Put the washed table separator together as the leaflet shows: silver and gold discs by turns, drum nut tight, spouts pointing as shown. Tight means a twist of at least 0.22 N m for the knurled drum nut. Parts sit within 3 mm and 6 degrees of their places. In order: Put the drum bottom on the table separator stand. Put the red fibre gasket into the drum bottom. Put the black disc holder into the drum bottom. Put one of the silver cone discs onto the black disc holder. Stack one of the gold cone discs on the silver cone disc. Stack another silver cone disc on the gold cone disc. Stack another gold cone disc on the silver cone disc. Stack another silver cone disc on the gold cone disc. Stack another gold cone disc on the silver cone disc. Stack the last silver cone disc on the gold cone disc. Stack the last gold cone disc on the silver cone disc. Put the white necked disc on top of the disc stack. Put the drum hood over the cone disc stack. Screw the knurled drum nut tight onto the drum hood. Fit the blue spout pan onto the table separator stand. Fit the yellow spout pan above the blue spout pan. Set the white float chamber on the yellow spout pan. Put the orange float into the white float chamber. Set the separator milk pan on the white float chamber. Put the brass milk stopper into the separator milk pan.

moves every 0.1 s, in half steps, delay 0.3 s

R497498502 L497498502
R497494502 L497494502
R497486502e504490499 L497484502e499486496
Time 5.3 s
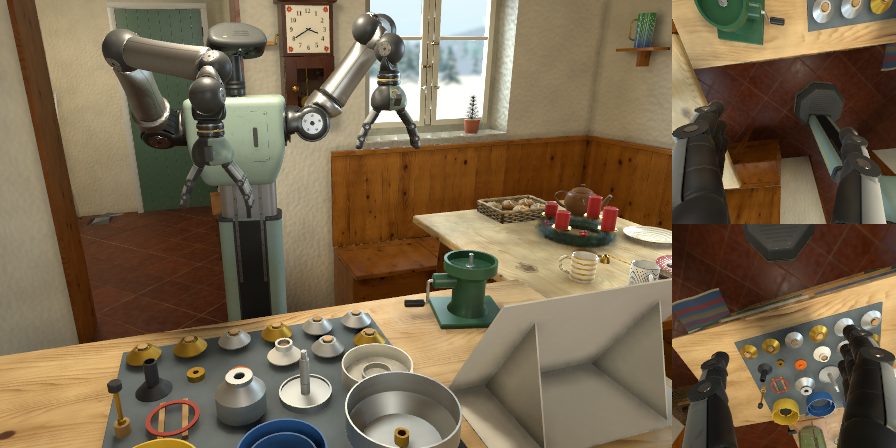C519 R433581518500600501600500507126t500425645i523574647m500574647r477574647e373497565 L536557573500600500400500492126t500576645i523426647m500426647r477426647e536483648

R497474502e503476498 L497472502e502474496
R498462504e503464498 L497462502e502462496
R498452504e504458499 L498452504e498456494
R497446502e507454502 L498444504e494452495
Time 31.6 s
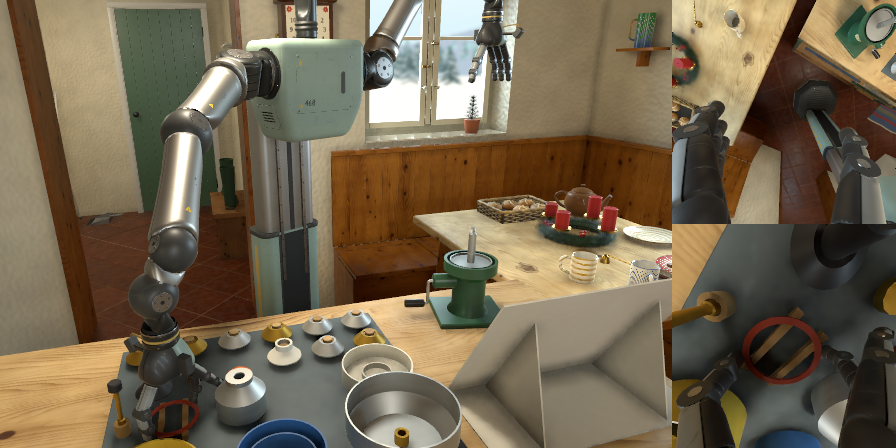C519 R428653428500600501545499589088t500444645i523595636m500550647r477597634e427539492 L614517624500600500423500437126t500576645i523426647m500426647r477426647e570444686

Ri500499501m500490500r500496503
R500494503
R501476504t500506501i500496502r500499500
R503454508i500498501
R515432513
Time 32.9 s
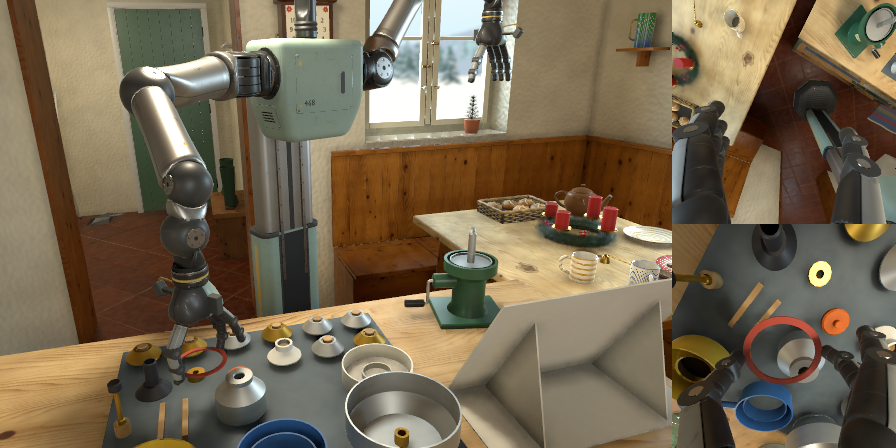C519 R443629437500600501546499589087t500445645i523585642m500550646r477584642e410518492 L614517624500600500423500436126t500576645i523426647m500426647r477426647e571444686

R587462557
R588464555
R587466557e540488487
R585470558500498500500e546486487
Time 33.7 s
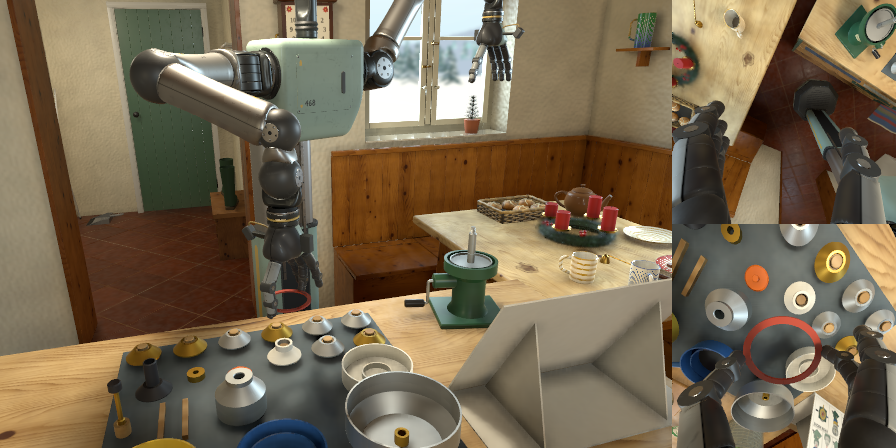C519 R480612461500600501545499589087t500445645i523583643m500550646r477582643e419511490 L614517624500600500423500437126t500576645i523426647m500426647r477426647e571444686

R588472558e576476497
R587474557e576478500
R588474558500500497500e583470506
R588476558
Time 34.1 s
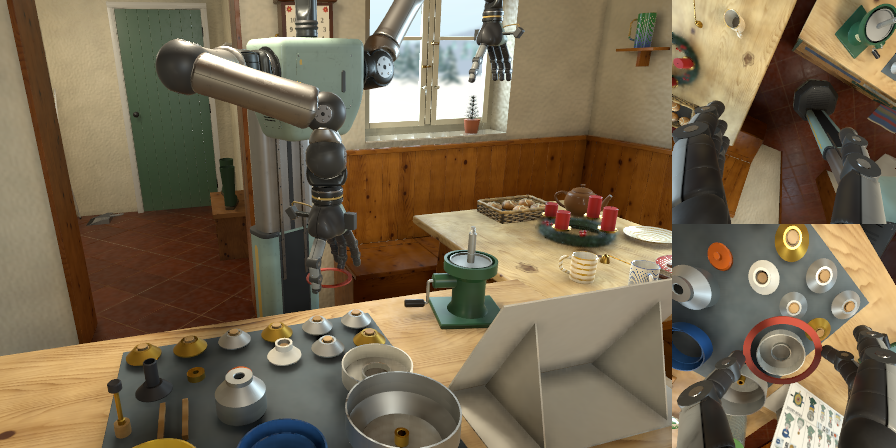C519 R500606473501600501545499589087t500445645i523583643m500550646r477582643e433506488 L614517624500600500423500437126t500576645i523426647m500426647r477426647e571444686

R584478556
R588476558e592482520
R587480557e596470529
R587480557
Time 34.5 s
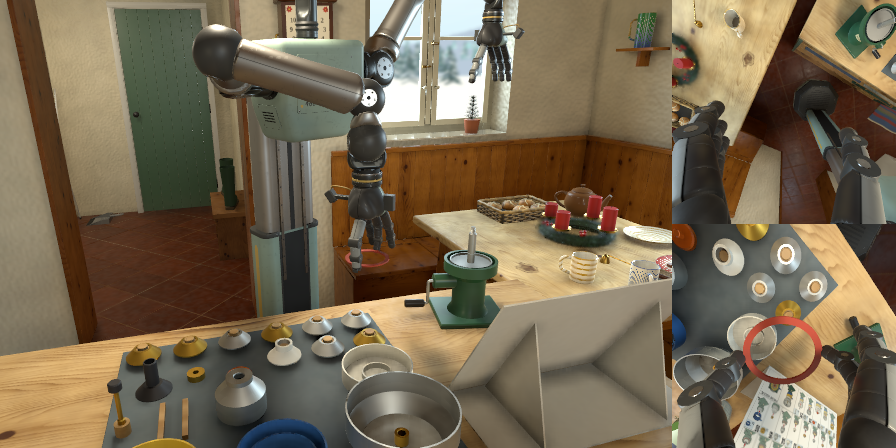C519 R517602484501600501545499589087t500445645i523583643m500550646r477582643e450501489 L614518624500600500423500437126t500576645i523426647m500426647r477426647e570444686

R588480558
R589482560
R585486558
R586488555
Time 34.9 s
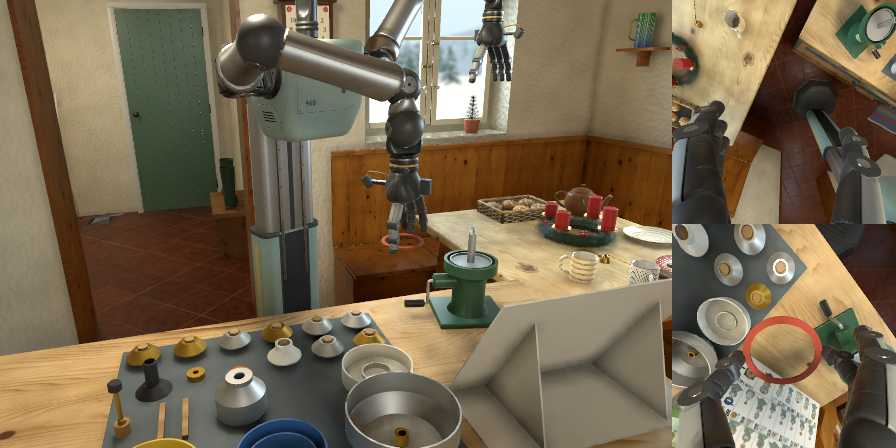C519 R539597498501600501545499589087t500445645i523583643m500550646r477582643e469497494 L614518624500600500423500437126t500576645i523426647m500426647r477426647e570444686

R587490557e589494565
R588496558e590490577
R587500557e585506581
R576514552e576524578
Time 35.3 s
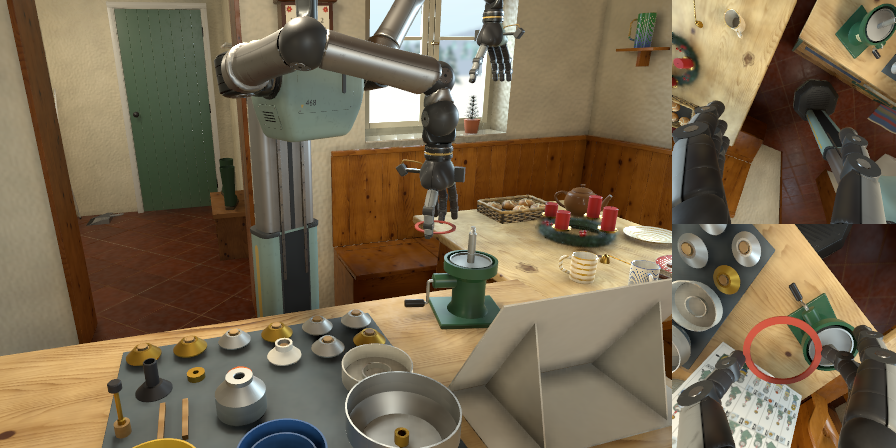C519 R559594510501600501545499589087t500445645i523583643m500550646r477582643e488497504 L614518624500600500423500437126t500576645i523426647m500426647r477426647e570444686

R560528542
R533542523
R508554507
R496558498
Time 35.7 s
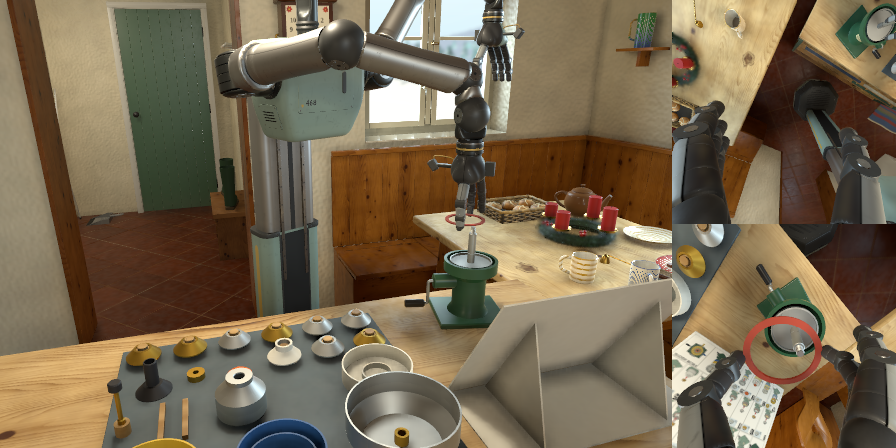C519 R578595523501600501545499589087t500445645i523583643m500550646r477582643e506498521 L614518624500600500423500437126t500576645i523426647m500426647r477426647e570444686

R496558498
R496554501
R497542502
R497526502
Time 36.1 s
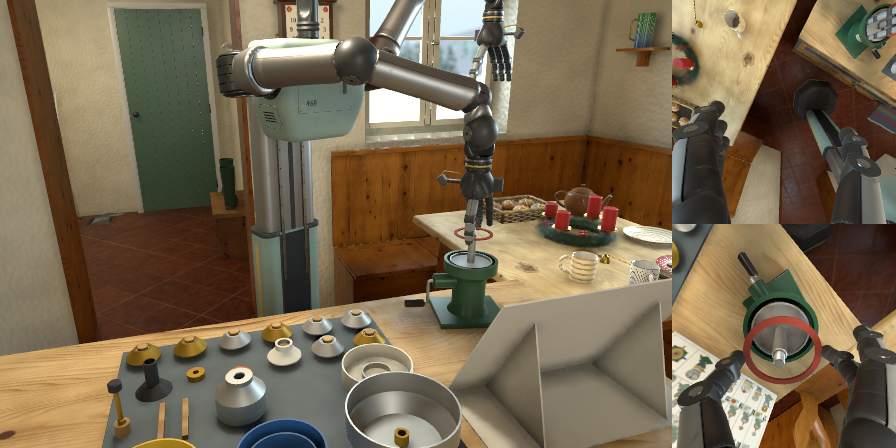C519 R583606525501600501545499589087t500445645i523583643m500550646r477582643e512507527 L614518624500600500423500437126t500576645i523426647m500426647r477426647e570444686

R497512500
R494504499
hold
hold
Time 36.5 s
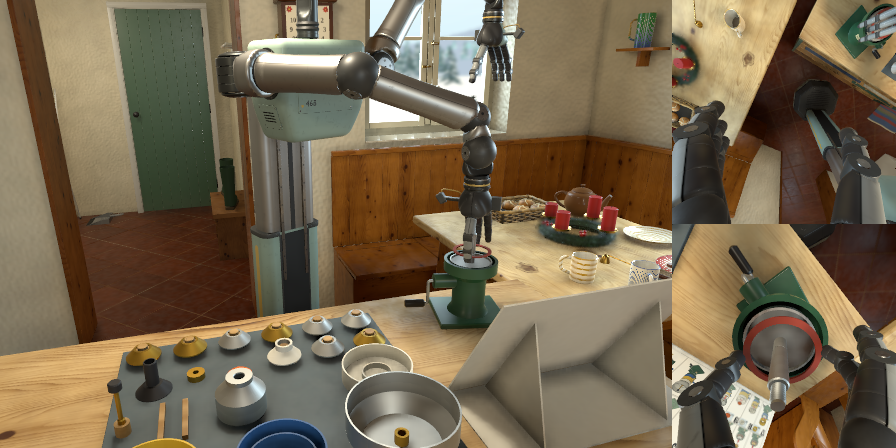C519 R583616526501600501545499589087t500445645i523583643m500550646r477582643e513513529 L614518624500600500423500437126t500576645i523426647m500426647r477426647e570444686

hold
hold
hold
hold
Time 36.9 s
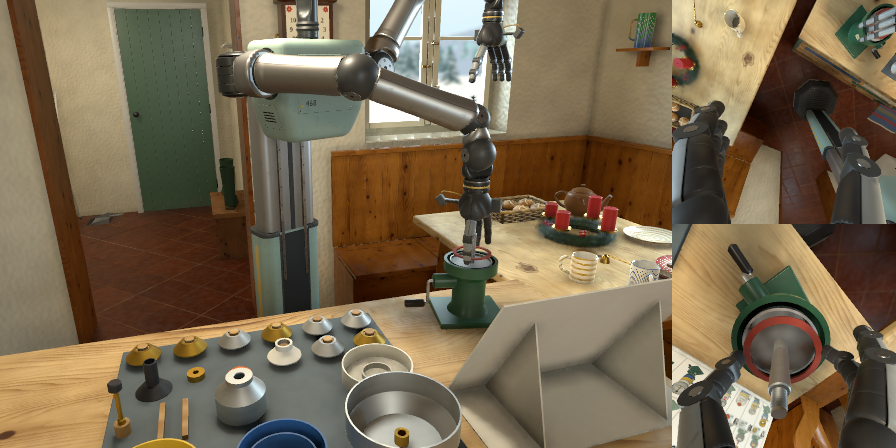C519 R583617525501600501545498589087t500445645i523583643m500550646r477582643e513514528 L614518624500600500423500437126t500576645i523426647m500426647r477426647e570444686

R493498501
R492498499
hold
hold
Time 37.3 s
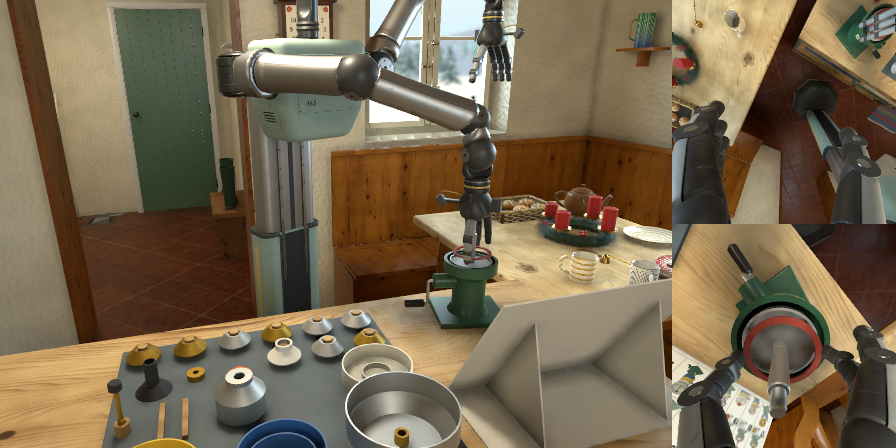C519 R583617525501600501545499589087t500445645i523583643m500550646r477582643e513514528 L614518624500600500423500436126t500576645i523426647m500426647r477426647e570444686

hold
hold
hold
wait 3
R497504500
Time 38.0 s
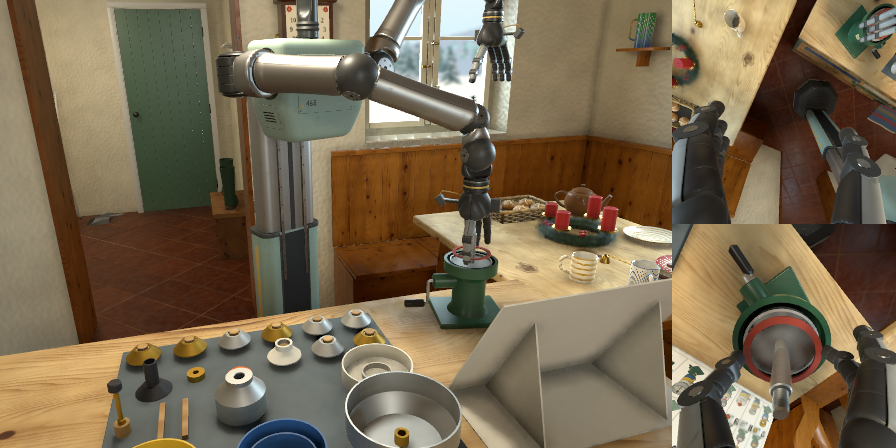C519 R583617525501600501545499589087t500445645i523583643m500550646r477582643e512514528 L614518624500600500423500437126t500576645i523426647m500426647r477426647e570444686

R497508500
R497506500
R497502500
R496500501500502500500
hold
R496498501500500500500
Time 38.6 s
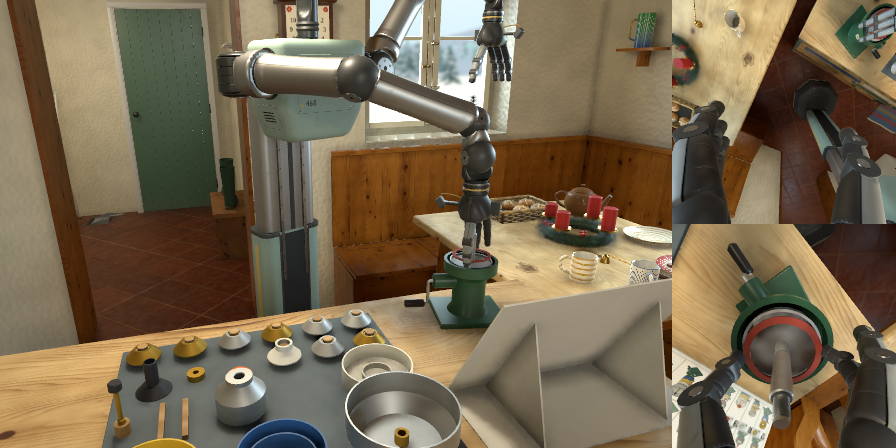C519 R583618525501600501545499589087t500445645i523583643m500550646r477582643e513515528 L614518624500600500423500437126t500576645i523426647m500426647r477426647e570444686

hold
Rt500505500m500492500
Rt500502500m500497500
R496496501t500499500m500501500
hold
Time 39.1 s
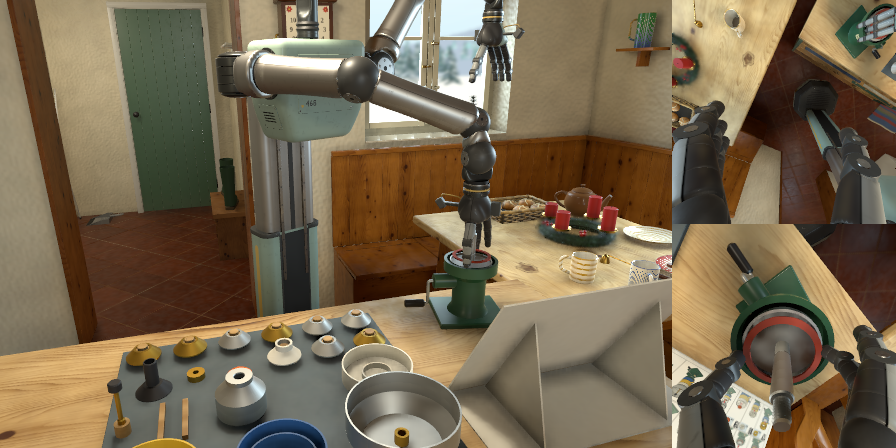C519 R583618525501600501545499589087t500445645i523583643m500550646r477582643e513515529 L614518624500600500423500437126t500576645i523426647m500426647r477426647e570444686

R496492501t500499500
R496474501t500499500m500501500
R496452501t500497500m500503500
R496426501t500493500i500507496m500508500r500507496
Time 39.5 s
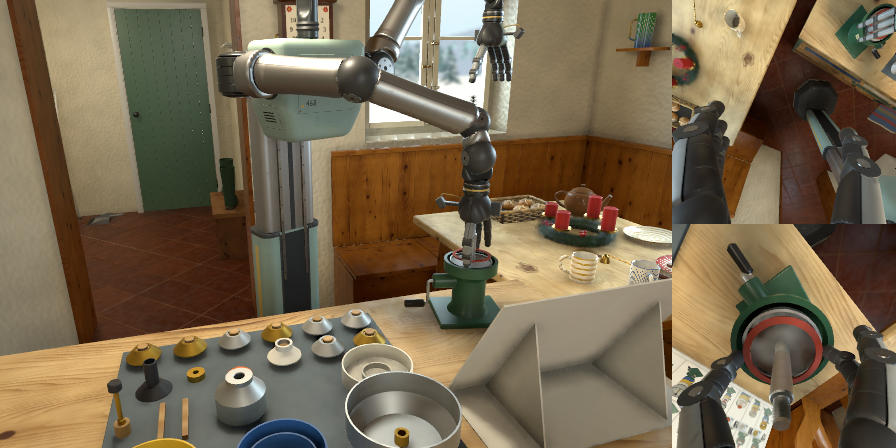C519 R583618525501600501545499589090t500444645i523583643m500552646r477582643e513515529 L614518624500600500423500437126t500576645i523426647m500426647r477426647e570444686

R494410499t500495500i500512492m500507500r500513492
R496420501t500497500i500513491m500504500r500513491
R494440502i500511492r500513491
R496462501i500507495r500509493
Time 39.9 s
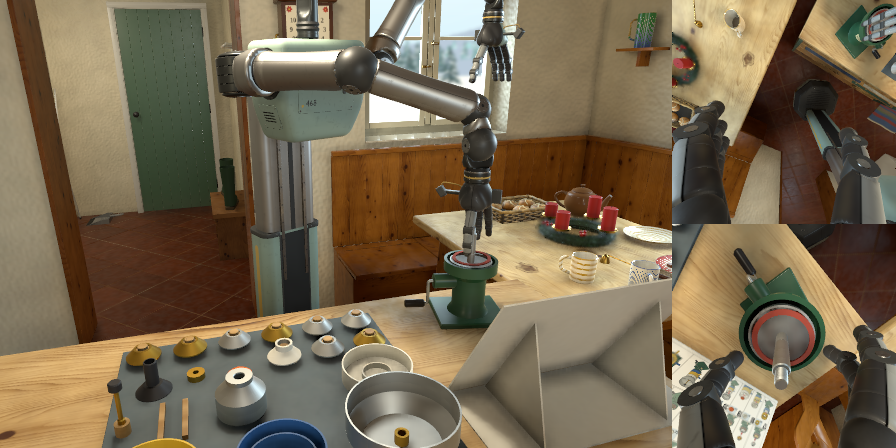C519 R583608525501600501545499589096t500442645i523584642m500555646r477583643e512509527 L614518624500600500423500437126t500576645i523426647m500426647r477426647e570444686

R496482501t500501500i500505497r500506495
R496492501i500504497r500502498
Ri500503498
Rr500503498
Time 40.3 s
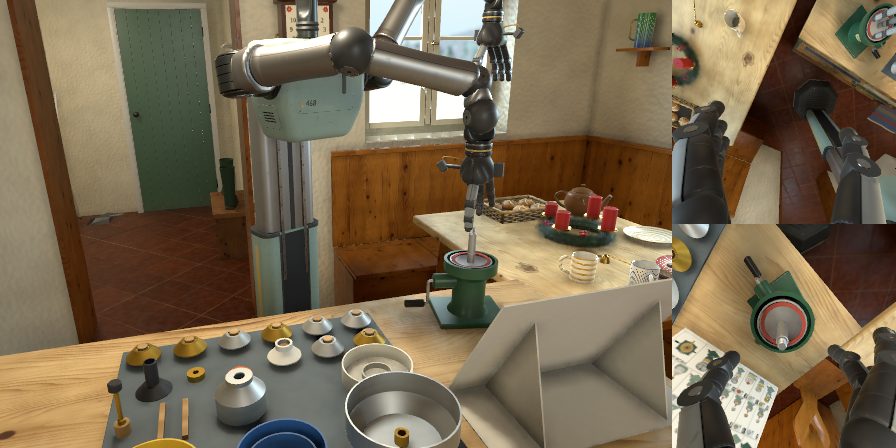C519 R583595525501600501545499589103t500438645i523598633m500559646r477600632e510501526 L614518624500600500423500437126t500576645i523426647m500426647r477426647e570444686

Ri500503497
Ri500502498r500503497
Ri500502498
R488494497t500503500m500496500
